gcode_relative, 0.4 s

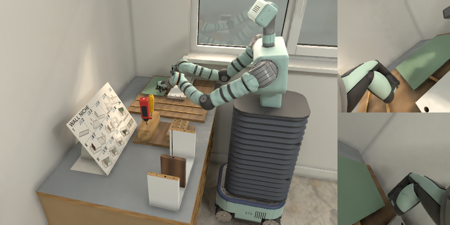R 647 -355 58, 25 -28 -93, 48 -79 37, 0, tips 18 37 67, 14 41 105, 5 37 63. L 655 -38 73, 25 -27 -93, -95 10 -28, 0, tips 18 -37 67, 14 -41 105, 5 -37 63. Base. Camera 184 1519 912, 22 -82 -52, -97 -25 -2

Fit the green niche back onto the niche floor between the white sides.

T1 G91 G1 X0.4 Y-13.2 Z-13.7 A2.3 B0.4 C3.2 S0.0
T2 G91 G1 X0.0 Y-0.3 Z-0.1
